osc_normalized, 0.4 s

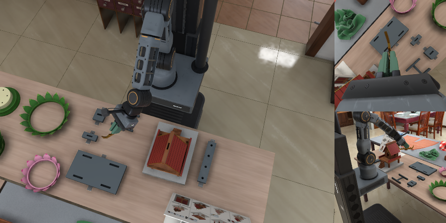R 458 -61 978, 53 -42 -73, -61 -79 0, 5. Base. Camera 824 280 2065, -42 -14 -90, -31 95 0

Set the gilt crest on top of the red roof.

[0.020, 0.477, 0.176, 0.000, 0.000, 0.439, 0.99, 0.000, 0.000, 0.000]
